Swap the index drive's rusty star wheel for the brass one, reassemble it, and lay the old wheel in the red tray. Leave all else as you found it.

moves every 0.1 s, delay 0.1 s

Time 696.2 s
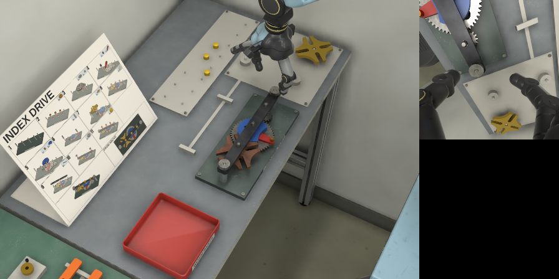C551 R543814563498600503443497582079t500441676i530624657m500543678r470625657e612673503

R509505491t500509500m500495500
Rt500509500m500496500
R500500499t500510500
Rt500511500
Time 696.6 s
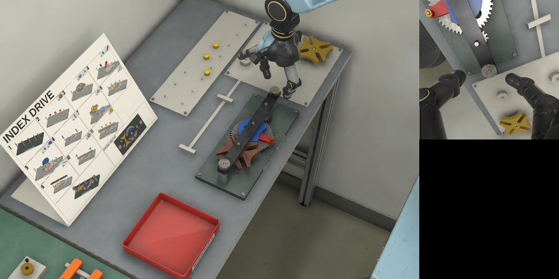C551 R546816560499600502444497583063t500451676i530624657m500537678r470625657e613672500

Rt500501499m500496499
Rt500501500m500499500
R500503500t500503500m500498500
R499512500t500505500m500496500
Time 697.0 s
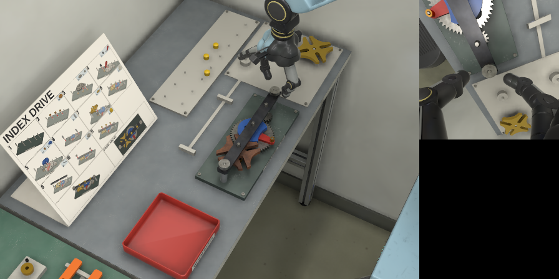C551 R546816560499600502444498583055t500456676i530624657m500534678r470625657e613672500

R499519500t500505500m500495500
R499518500t500506500m500495500
R500513500t500506500m500495500
Rt500506500m500495500
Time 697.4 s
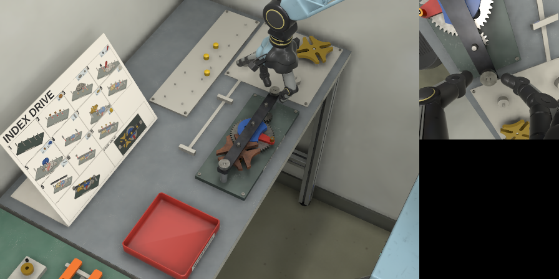C551 R546823560499600502444498583044t500462676i530624657m500529678r470625657e611674503

Rt500506499m500495500
Rt500506499m500495500
Rt500506500m500495500
Rm500495500
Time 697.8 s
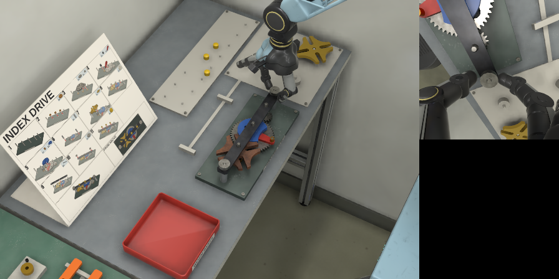C551 R546824560499600502444498583032t500469676i530624657m500524678r470625657e610675504

Rt500504500m500501500
Rt500505500m500501500
Rt500505500
Rt500505500
Rt500502499m500495498
Rt500510497i500495504m500482494r500495505
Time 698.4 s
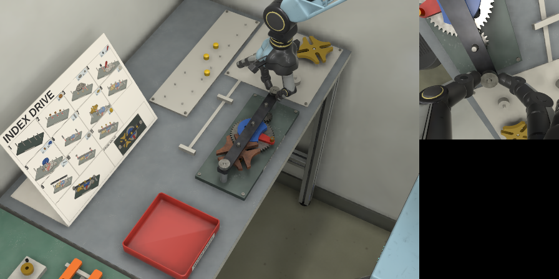C551 R546824560499600502444498583026t500475676i530624657m500524678r470625657e610675504

R499500500500498500500t500517493i500493506m500472488r500493506
R500500500500494500500t500520492i500492506m500469486r500493506
R500500500500490500500t500521491i500492506m500469486r500490508
R500500500500485500500i500492506r500493505
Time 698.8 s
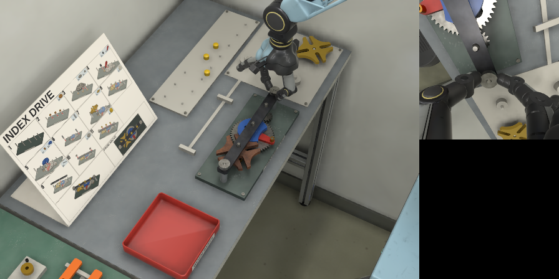C551 R546824560499600502439498579022t500476675i530617663m500521677r470615665e611675504

R500500500500479500500i500492505r500495503
R500500500499472500500i500492505e513504511
R500500500499465500500t500520492i500492505r500501499
R500500500499458500500i500492505
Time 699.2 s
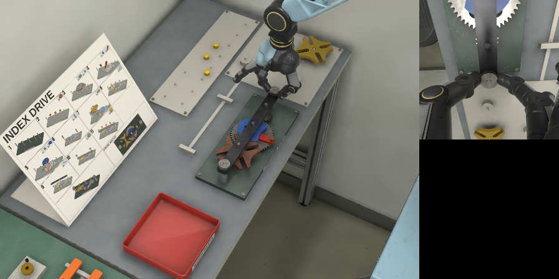C551 R546824560498600501415498552021t500476675i530607669m500521677r470604673e614676507

R500500500500458500500i500492504r500504497
R499500500500474500500i500491504
R499500500
hold
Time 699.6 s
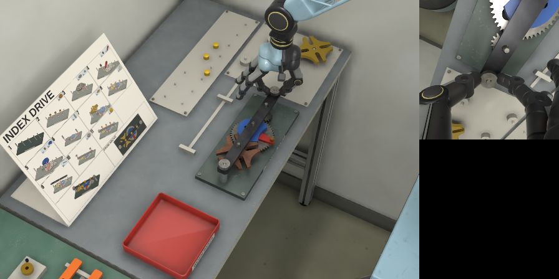C551 R546824560498600500400498506022t500476675i530597675m500521677r470602674e619678512

hold
R499499500500503500500t500515495m500478492r500504497
R499498500500506500500t500504499m500493498r500502499
R499497500500512500500t500499500i500501500m500501500r500501500
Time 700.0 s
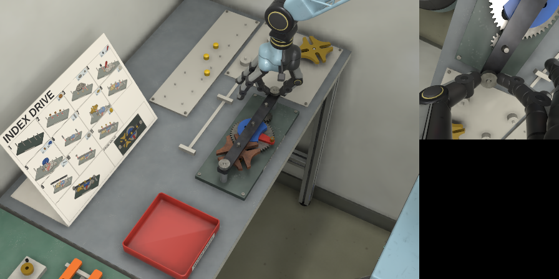C551 R546824560498600500400498509022t500476676i530595675m500521678r470601675e619678512

R500497500500519500500
R500495500500532500500t500500499e492495490
R500494500500543500500t500500499m500501499e489493486
R500495500500547500500t500498499i500505497m500503499r500504497e486493484
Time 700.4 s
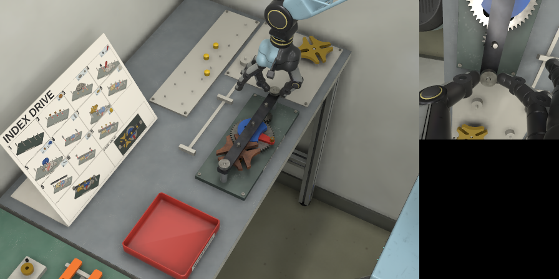C551 R546822560498600501411498546027t500473676i530596675m500523678r470602674e617676509

R500497500500546500500t500495500i500513493m500505500r500511493e484495485
R500499500500546499500t500496500i500517490r500516489
R500500500501546499500i500516490r500516488
R499500499501545500500i500513491r500511491
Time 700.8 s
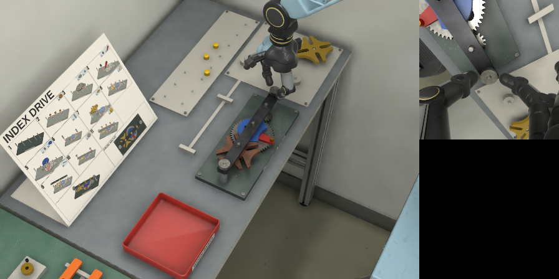C551 R546822560500600502471498596036t500469675i530612666m500528678r470616664e608673501

R500499499501545500500i500510492r500505496e487498490
R500500500500545500500i500508494r500505496
R500500500500545500500i500505496r500505496
R499500500500546499500r500504496
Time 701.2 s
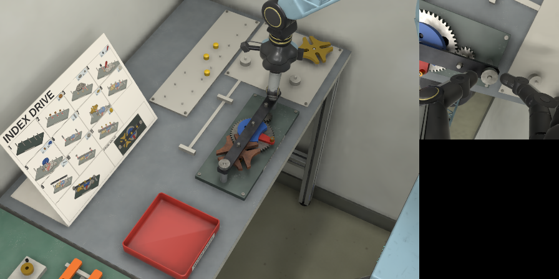C551 R546821560500600502531498595036t500469675i530624658m500528678r470621660e604673497

R499500500500546499500
R500500500501546500500i500502498r500502498
R500500500501547500500e488501490
R500499500500547499500
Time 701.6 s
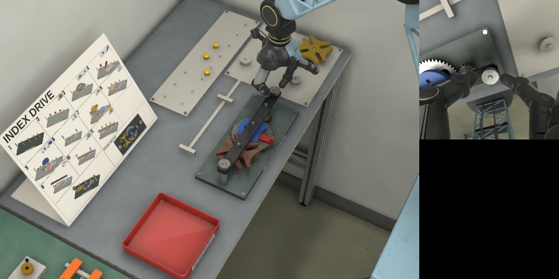C551 R546821560501600501586498552036t500469675i530622659m500528678r470624657e597673493

R500500501500547499500
R500501500501547499500
R500501499501547500500
R500502500500541500500
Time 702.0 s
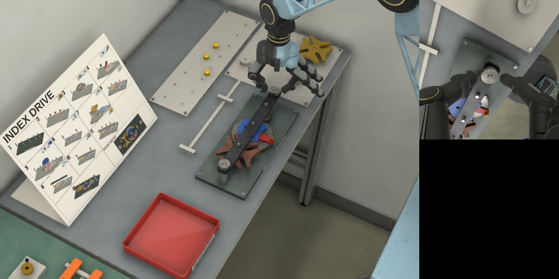C551 R546822560502600500598498481036t500469675i530622659m500528678r470625657e591674488

R500501500500523500500
hold
R501500500500500500500
hold
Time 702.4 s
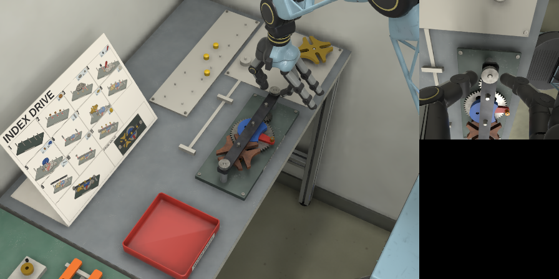C551 R546822559501600499588498453036t500469675i530622659m500528678r470625657e587675486

Rt500501500i500502498m500498500
R500501500t500504500m500496500
R500502500m500496500e501500503
Rt500504500m500496500e501500503
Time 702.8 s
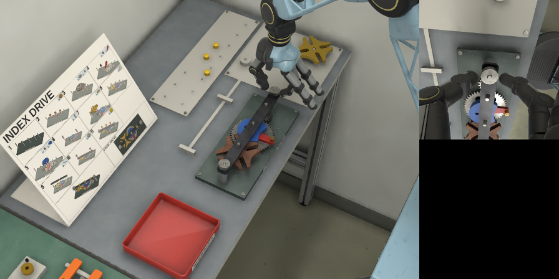C551 R546823560501600499589498454031t500472675i530622660m500526678r470625657e587675487

Rt500504500m500501500
Rt500504500m500501500
R500500500500494500500t500504500
R500500500500476500500t500501500m500496499r500499501
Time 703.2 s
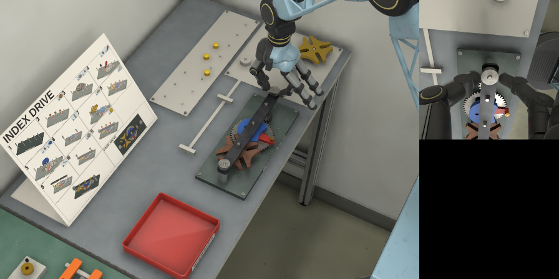C551 R546823560501600499590498457028t500475676i530621660m500526678r470625657e588675487

R500500499500459500500t500503499i500500499m500490498r500495504
R500500499500452500500t500507498i500496503m500485496r500493506
R500499500500452500500t500507497i500493505m500486495r500492506e517498511
R499499501500454500500t500509497i500494505m500486495r500492506
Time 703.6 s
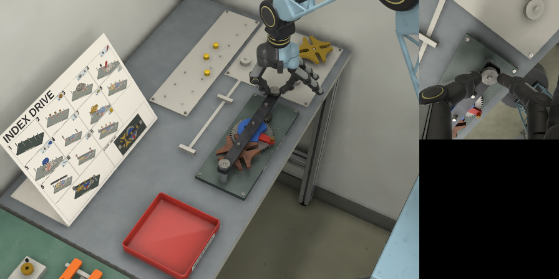C551 R546823559502600500599498514023t500477675i530616665m500523678r470620661e591674490

R499499501500454501500i500496503r500492506
R499499501499453501500r500492505
R499499501499453500500i500498501r500492505
R499499501500454500500r500492505
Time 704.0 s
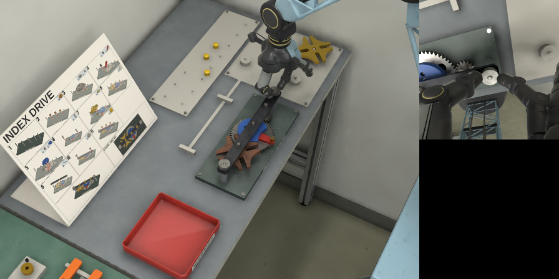C551 R546823559502600501559498581023t500477675i530609669m500523677r470608669e599673495

R499499501500454501500r500492505
R498500501499454501500i500496502r500492505e518501513
R498500500499453501500i500495503r500492504
R498499500500453501500i500495503
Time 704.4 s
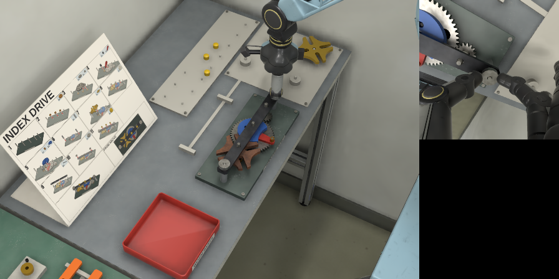C551 R546823560500600502501498600023t500477675i530606671m500523677r470600674e605674499

R498500500500454500500i500495503r500496502
R498500500499454500500e517504515
R498500499499453501500
R498500499499453501500
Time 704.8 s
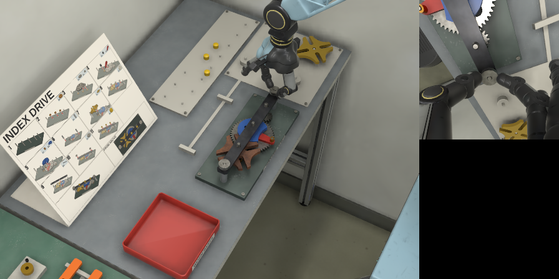C551 R546823560499600502435498576023t500477675i530601674m500522677r470596676e612675504

R498500499499454500500
R498500499499454500500e517507516
R498500498499453501500
R499500498499453501500
